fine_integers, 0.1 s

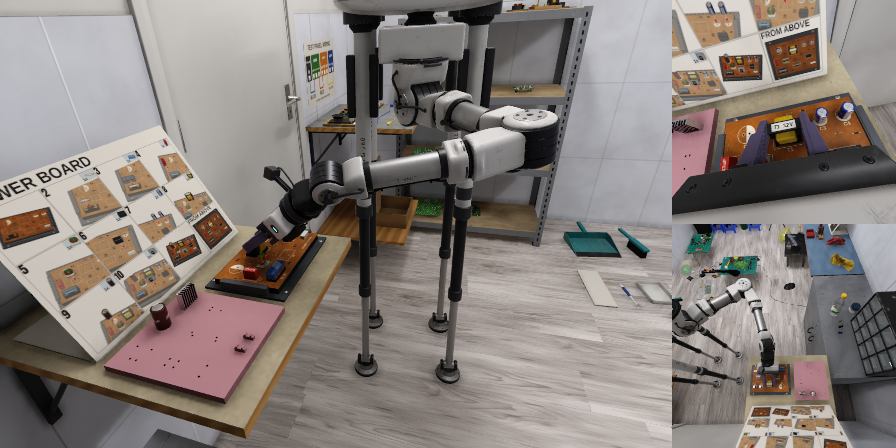R 601 -344 39, -13 -77 -63, -99 17 0, 41. Base. Camera 1258 -48 437, -87 -16 -47, -15 99 -6
60086,-34401,3914,15210,-18082,7310,4106,0,0,0

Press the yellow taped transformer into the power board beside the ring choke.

60037,-34323,4022,15264,-18121,7201,5605,-3,-6,-1
